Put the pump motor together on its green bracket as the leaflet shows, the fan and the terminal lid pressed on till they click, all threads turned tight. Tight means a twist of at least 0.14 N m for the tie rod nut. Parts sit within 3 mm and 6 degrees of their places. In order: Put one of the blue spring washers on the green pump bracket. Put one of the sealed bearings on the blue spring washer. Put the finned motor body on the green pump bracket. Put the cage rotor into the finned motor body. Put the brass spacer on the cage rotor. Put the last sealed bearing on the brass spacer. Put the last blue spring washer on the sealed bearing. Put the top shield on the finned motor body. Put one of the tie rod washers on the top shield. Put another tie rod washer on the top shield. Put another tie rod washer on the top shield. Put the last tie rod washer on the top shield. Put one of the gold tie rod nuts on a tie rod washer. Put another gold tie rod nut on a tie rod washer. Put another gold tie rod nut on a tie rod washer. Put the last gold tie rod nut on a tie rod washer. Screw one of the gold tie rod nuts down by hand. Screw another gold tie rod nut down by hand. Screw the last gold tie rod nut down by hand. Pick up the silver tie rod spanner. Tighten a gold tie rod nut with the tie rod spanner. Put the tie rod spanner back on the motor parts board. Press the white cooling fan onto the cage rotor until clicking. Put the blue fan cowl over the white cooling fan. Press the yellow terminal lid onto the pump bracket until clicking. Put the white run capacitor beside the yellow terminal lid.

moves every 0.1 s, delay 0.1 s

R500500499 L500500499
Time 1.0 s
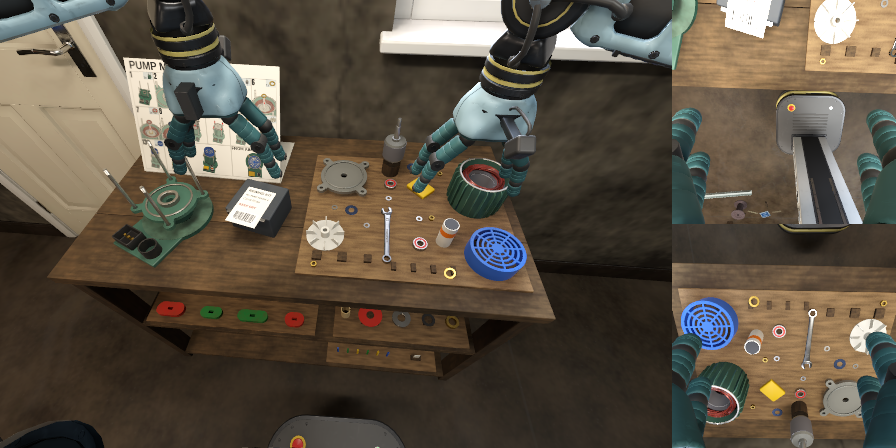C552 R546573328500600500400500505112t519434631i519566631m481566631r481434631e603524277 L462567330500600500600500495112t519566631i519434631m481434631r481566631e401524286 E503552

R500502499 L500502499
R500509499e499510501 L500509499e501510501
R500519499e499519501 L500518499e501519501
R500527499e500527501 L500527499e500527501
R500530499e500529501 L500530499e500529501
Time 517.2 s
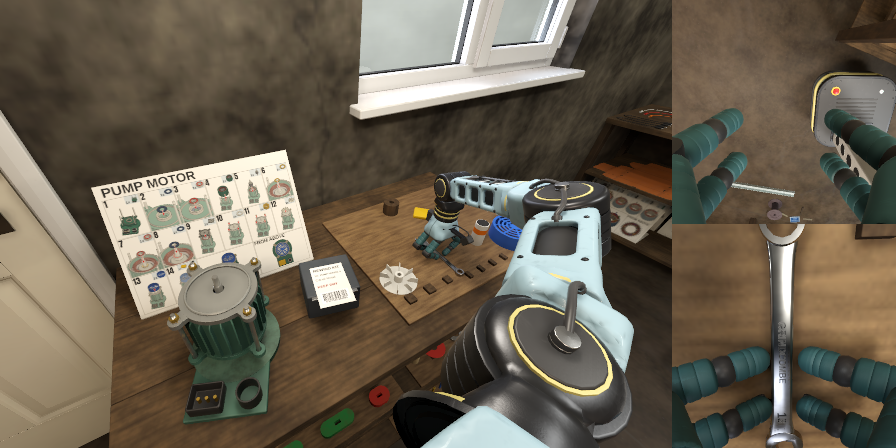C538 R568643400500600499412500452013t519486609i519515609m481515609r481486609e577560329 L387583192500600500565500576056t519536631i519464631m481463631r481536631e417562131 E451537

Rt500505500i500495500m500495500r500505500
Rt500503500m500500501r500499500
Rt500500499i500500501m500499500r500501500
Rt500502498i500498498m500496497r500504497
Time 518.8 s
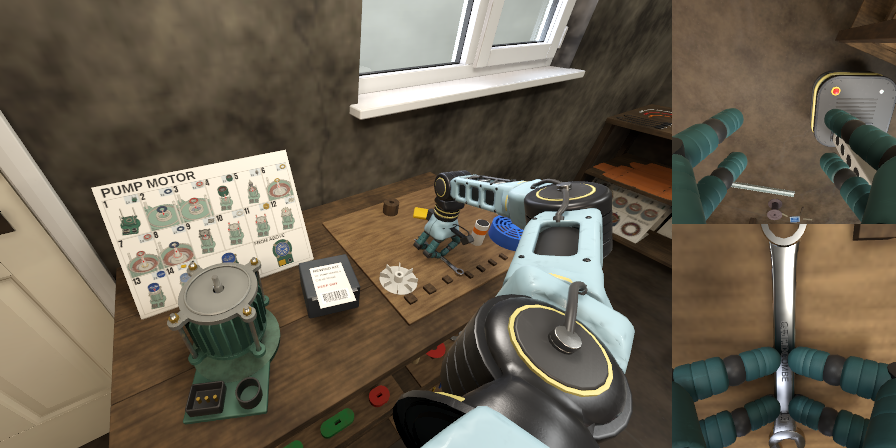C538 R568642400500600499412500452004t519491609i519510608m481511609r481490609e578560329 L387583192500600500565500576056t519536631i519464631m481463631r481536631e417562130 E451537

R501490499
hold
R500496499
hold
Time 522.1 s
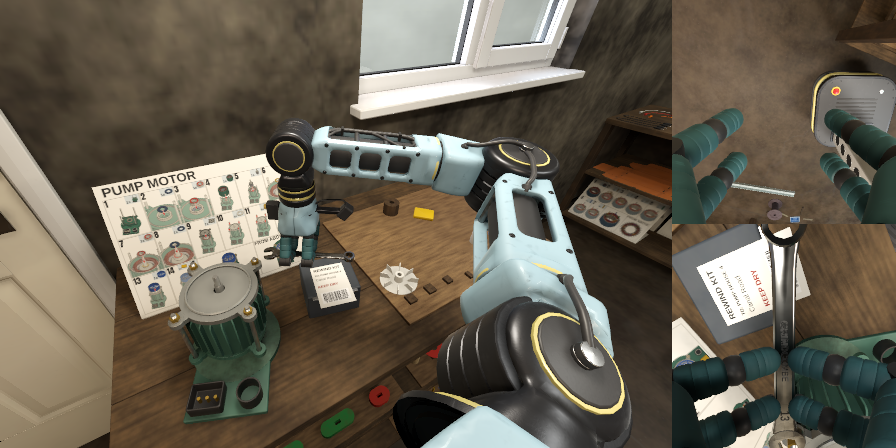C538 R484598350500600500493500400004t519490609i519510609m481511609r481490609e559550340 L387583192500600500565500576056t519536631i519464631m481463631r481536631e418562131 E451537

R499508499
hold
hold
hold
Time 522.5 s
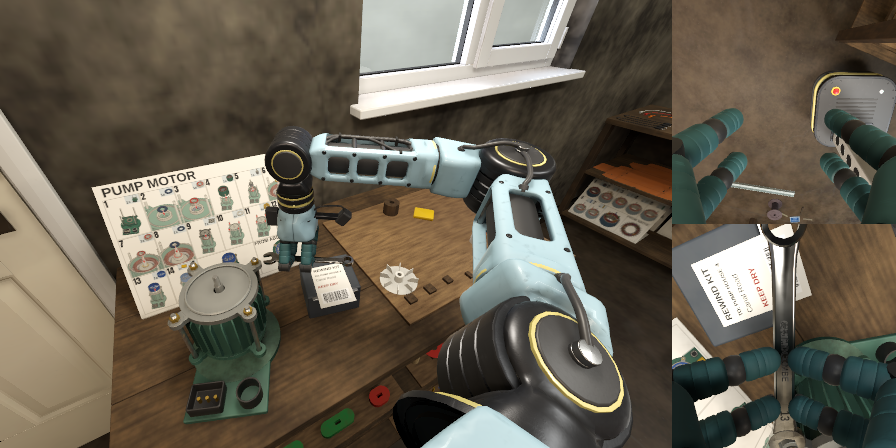C538 R483601350500600500493500400004t519490609i519510609m481511609r481490609e559550340 L387583192500600500565500576056t519536631i519464631m481463631r481536631e418562131 E451537

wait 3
R500500502500495500500
R500501505500491500500
R498501505500491501500
R496500503
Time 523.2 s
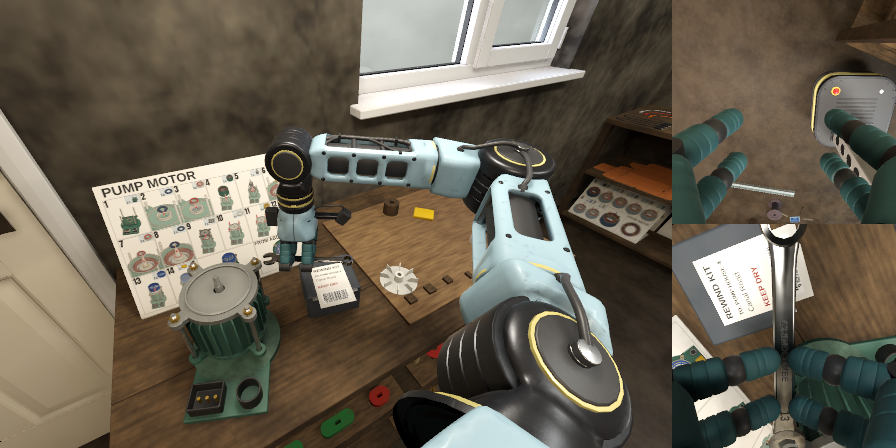C538 R483601351500600500497500400004t519490609i519510609m481511609r481490609e558550340 L387583192500600500565500576056t519536631i519464631m481463631r481536631e418562131 E451537

R495499501
R495499500
R496499500500500500500
R497499499
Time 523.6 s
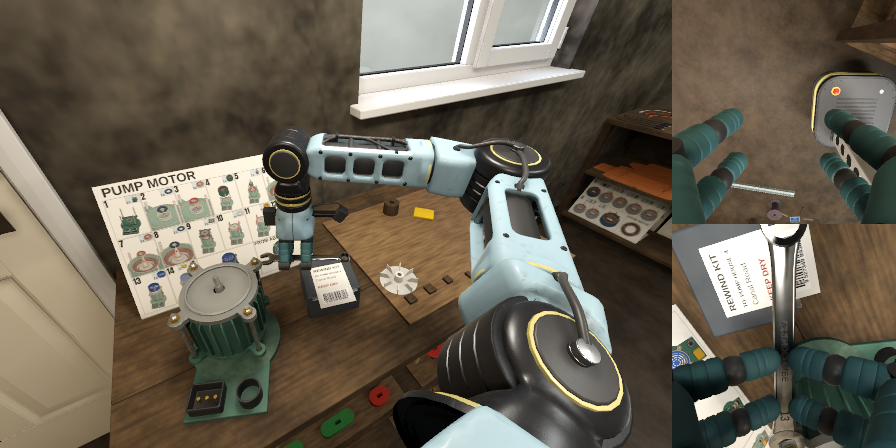C538 R481601352500600500502500400004t519490609i519510609m481511609r481490609e557550340 L387583192500600500565500576056t519536631i519464631m481463631r481536631e418562130 E451537

R498499498
R499499497
R499500495500503500500
R500500494500507500500
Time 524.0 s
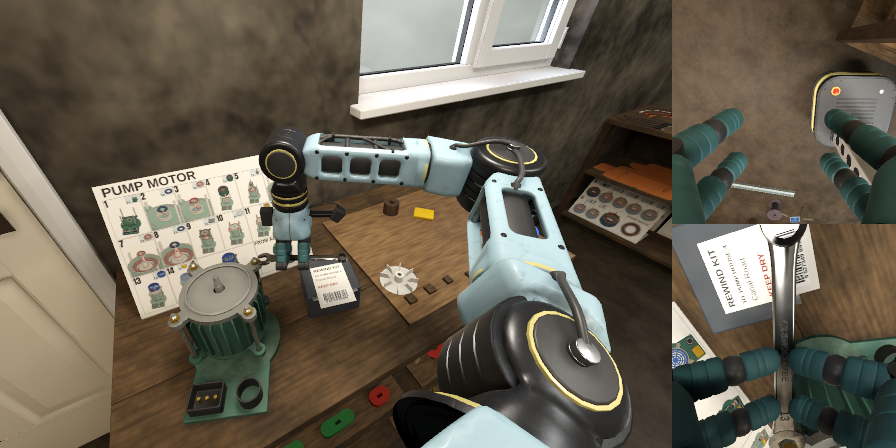C538 R480601351500600500502500400004t519490609i519510609m481511609r481490609e556550341 L387583192500600500565500576056t519536631i519464631m481463631r481536631e418562130 E451537

R500499491500510500500
R500499490500513500500
R499499489500514500500
R499499488500515500500
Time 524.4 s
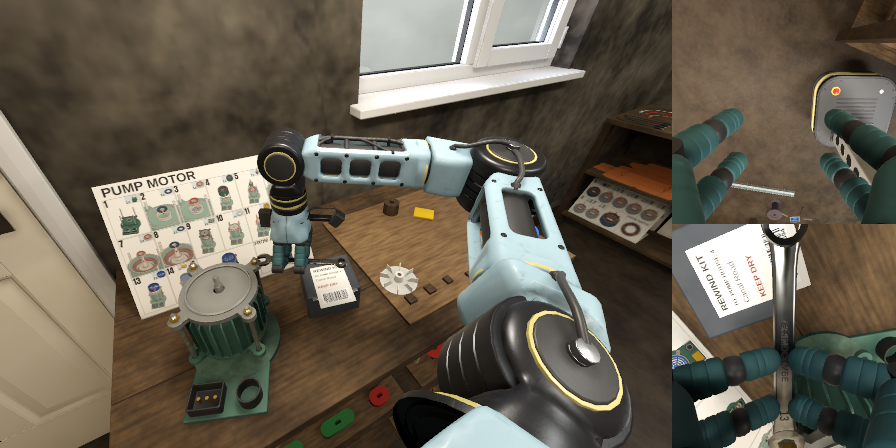C538 R480601349500600500492500400004t519490609i519510609m481510609r481490609e556550340 L387583192500600500565500576056t519536631i519464631m481463631r481536631e418562130 E451537

R498499488500516500500
R497499489500515500500
R497499491500513500500
R496499493500510500500
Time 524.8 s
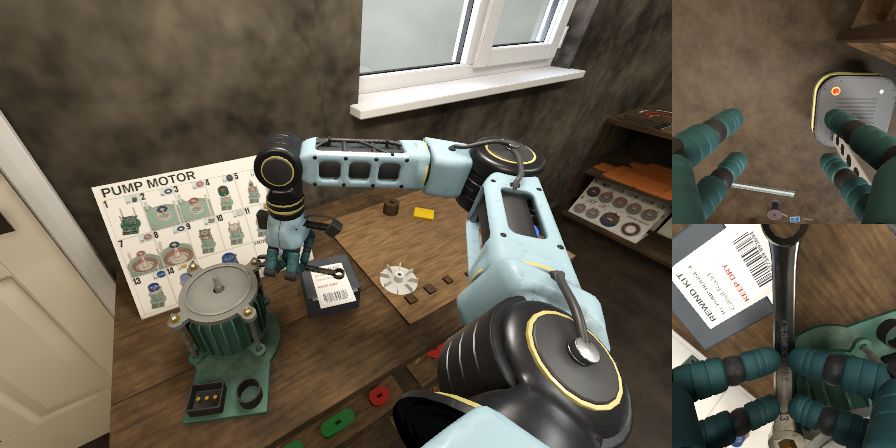C538 R479601346500600500475500403004t519490609i519510609m481510609r481489609e556550341 L387583192500600500565500576056t519536631i519464631m481463631r481536631e418562130 E451537

R496500495500507500500
R496500497
R497500498500502500500
R499499499
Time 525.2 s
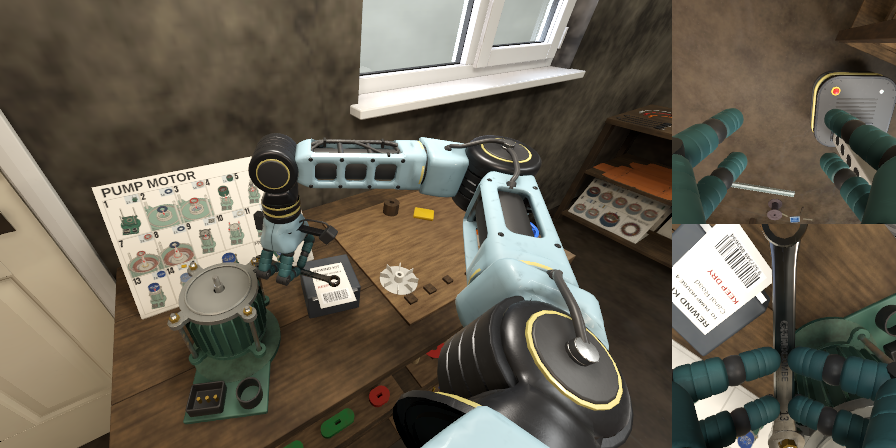C538 R478601344500600500466500406004t519490609i519510609m481510609r481490609e554550341 L387583192500600500565500576056t519536631i519464631m481463631r481536631e418562130 E451537

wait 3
Rm500489491r500511492
hold
hold
R499499500
R497500500
R496500500500501500500
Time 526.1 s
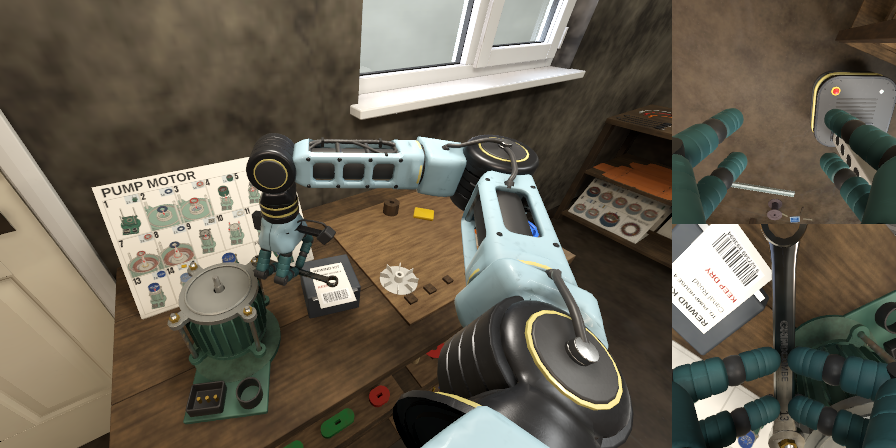C538 R477601344500600500465500406004t519490609i519510609m481510609r481490609e554550341 L387583192500600500565500576056t519536631i519464631m481463631r481536631e418562131 E451537

R496500499500503500500
R497499498500505501500
R498499496500507501500
R498499494500511500500
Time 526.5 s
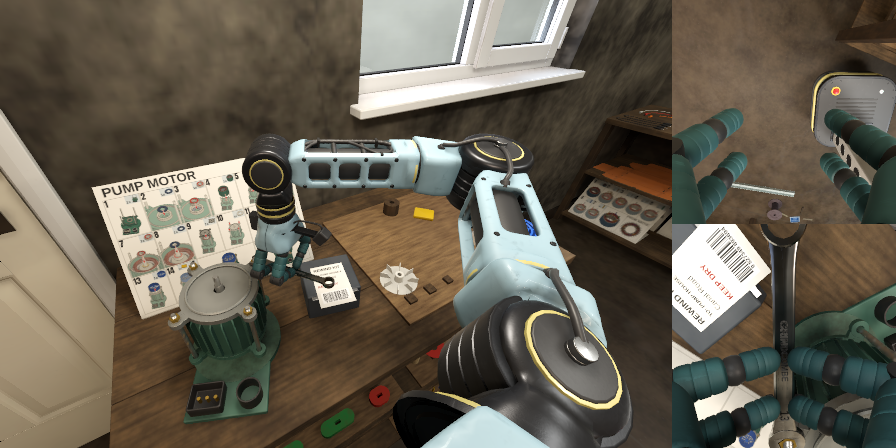C538 R476601344500600500463500407004t519490609i519510609m481510609r481490609e553549342 L387583192500600500565500576056t519536631i519464631m481463631r481536631e418562131 E451537

R498500492500514500500
R497500491500517500500
R496500490500518500500e494496501
R496499491500517500500e493496501
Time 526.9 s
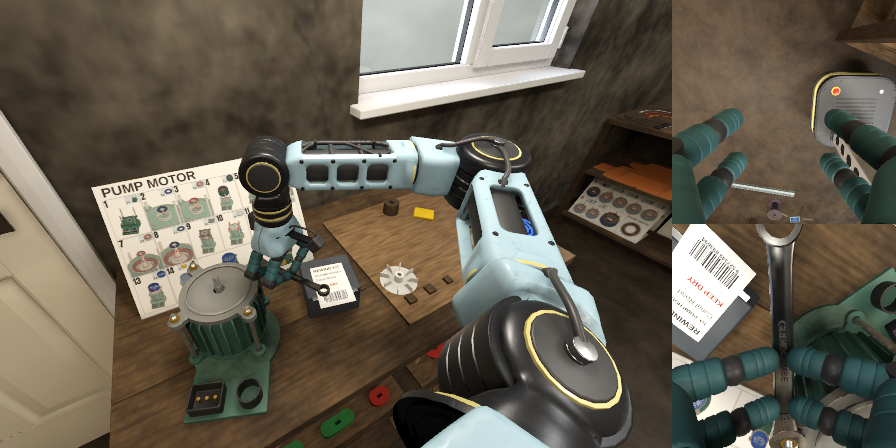C538 R475601342500600500451500413004t519490609i519509609m481510609r481490609e552549342 L387583192500600500565500576056t519536631i519464631m481463631r481536631e418562130 E451537

R496499492500515500500e494496501
Re496496500
hold
hold
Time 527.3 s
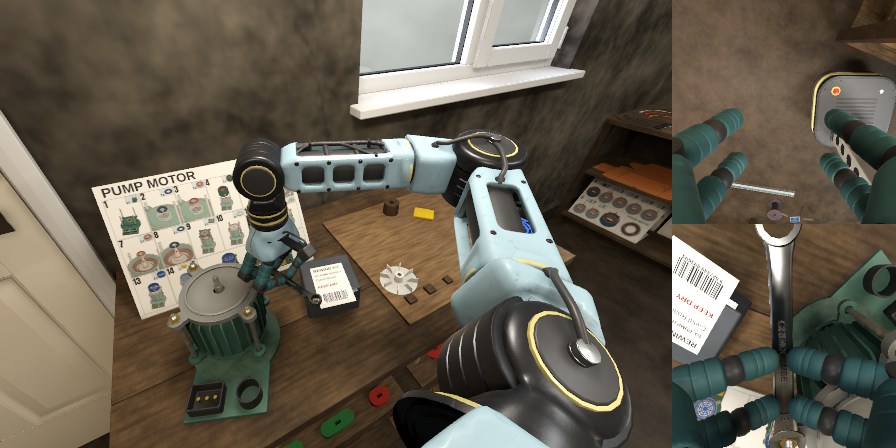C538 R474601340500600500437500422004t519490609i519509609m481510609r481490609e550548342 L387583192500600500565500576056t519536631i519464631m481463631r481536631e418562130 E451537

hold
hold
hold
R502500501500497500500
R503500503500492500500
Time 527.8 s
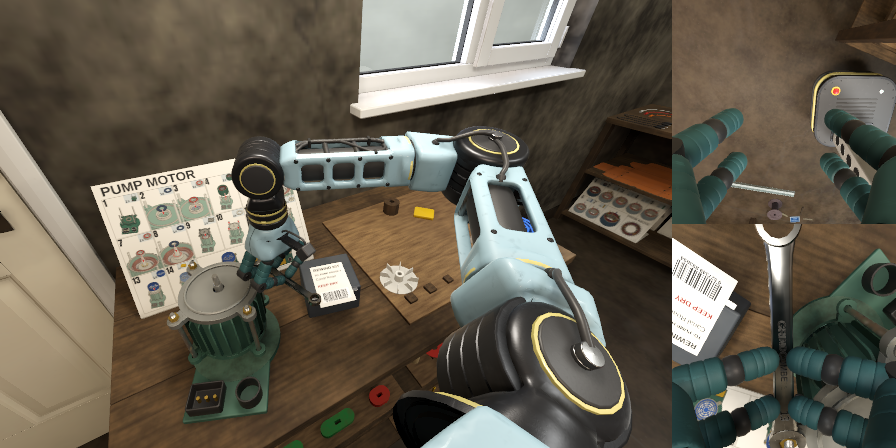C538 R474601340500600500437500423004t519490609i519509609m481510609r481490609e550547342 L387583192500600500565500576056t519536631i519464631m481463631r481536631e417562130 E451537

hold
R503499501500495500500
R504499500
R505499498
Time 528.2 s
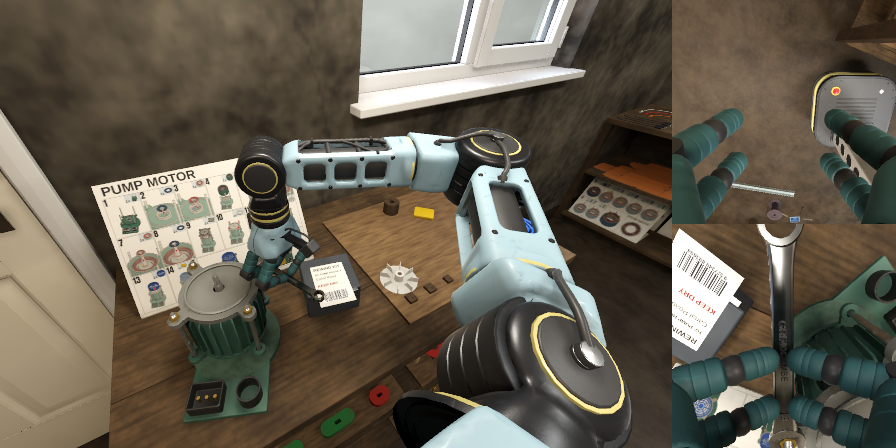C538 R474601341500600500442500419004t519490609i519509609m481510609r481490609e551547342 L387583192500600500565500576056t519536631i519464631m481463631r481536631e418562131 E451537

R507499497
R509499497
R510499496
R511499496
